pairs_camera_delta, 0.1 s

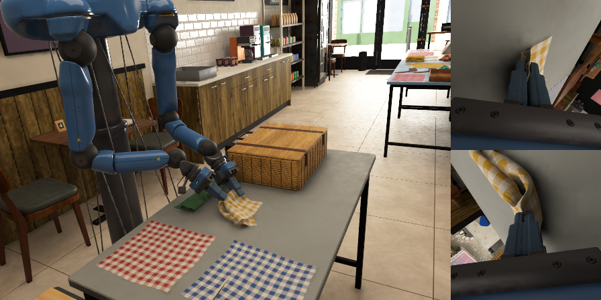R -11 174 1274, 77 64 2, -50 58 64, 2. L 54 171 1336, 55 78 -29, 50 -59 -64, 6. Base. Camera 1451, -7 -94 -34

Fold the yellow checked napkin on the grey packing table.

R: position x=-4 y=+4 z=+5 rotation rx=-0.4 ry=+0.3 rz=-0.7 grip=+3 | L: position x=-3 y=+5 z=+4 rotation rx=-0.7 ry=+0.5 rz=-1.1 grip=-1 | base forward=+0 left=+0 turn_left=+0.0
